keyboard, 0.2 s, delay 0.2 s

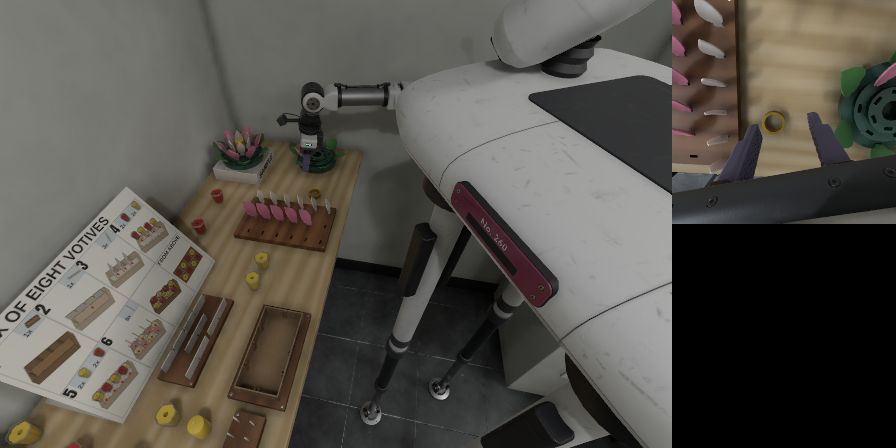R -104 640 864, -17 99 1, -7 -2 100, 51. Base. Camera 768, 0 74 67, 100 0 0

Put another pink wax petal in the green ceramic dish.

> d5 f9 s53 e5
